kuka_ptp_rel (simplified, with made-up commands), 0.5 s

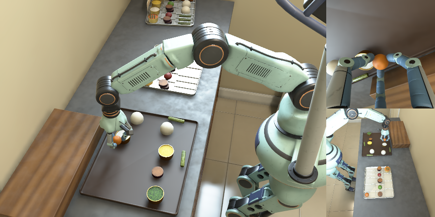R joints -28 50 66 -4 58 -11, 550 300 67, 0 0 -100, 76 65 0, 31, tips 0 -24 146, 20 12 146, -20 12 146. Torso joints 291. Base. Camera 55 933 1067, 29 -62 -73, -91 -42 -1

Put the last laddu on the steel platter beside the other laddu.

PTP_REL {A1 10.03, A2 -9.23, A3 15.80, A4 0.96, A5 -7.07, A6 -10.20}
GRIP(15.6)
SET_index({index_x 1.0, index_y 0.4, index_z -0.4})
